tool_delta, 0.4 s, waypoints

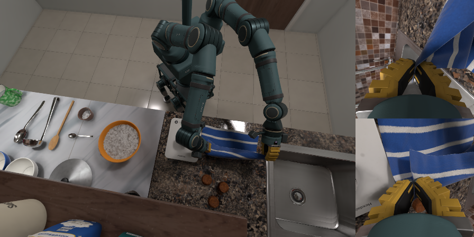R 100 751 118, 43 90 -7, 89 -44 -14, 0. L 360 700 75, -2 56 -83, 1 83 56, 0. Camera 840, -3 94 34, 100 3 0

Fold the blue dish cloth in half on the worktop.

R507494510505501497499 L498532496494504504500
